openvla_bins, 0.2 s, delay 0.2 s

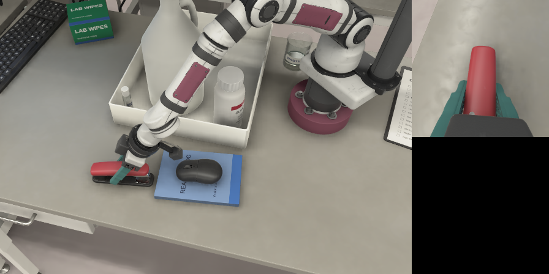R -212 84 937, -52 48 71, 9 -79 60, 35. Camera 826, 0 -61 -79

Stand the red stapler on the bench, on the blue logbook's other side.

128 128 128 128 128 128 174
